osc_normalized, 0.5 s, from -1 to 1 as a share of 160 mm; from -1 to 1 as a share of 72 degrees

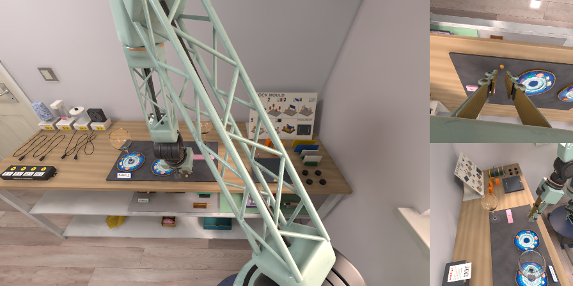R 648 33 64, 39 -22 -89, 51 86 1, 25. Base. Camera 54 172 783, 66 -34 -67, -46 -89 0

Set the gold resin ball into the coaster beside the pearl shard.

[-0.005, -0.004, -0.022, 0.000, 0.000, 0.000, 0.72, 0.000, 0.000, 0.000]
